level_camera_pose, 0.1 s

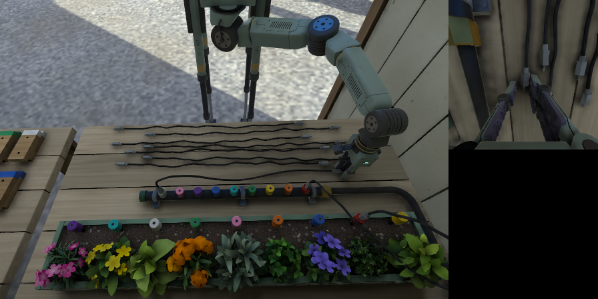R 392 692 372, 0 100 0, 2 0 100, 24. Base. Camera 716, -2 83 55, 100 2 0
R598673343500600500502500600024 B500500500

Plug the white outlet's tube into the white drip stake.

R595674344500600500502500600024
